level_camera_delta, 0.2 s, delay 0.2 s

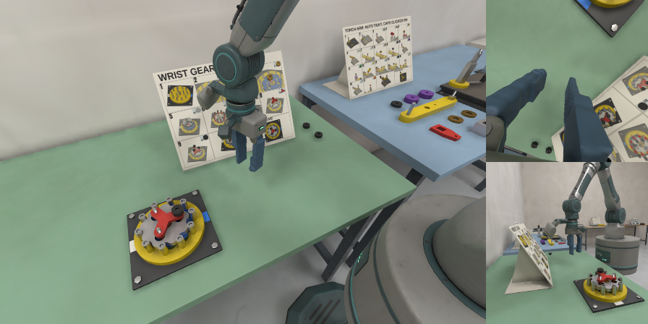R -14 393 428, -1 100 -1, -71 0 71, 36. Camera 499, -2 69 72, 100 4 0

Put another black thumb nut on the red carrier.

R590513573501432500500
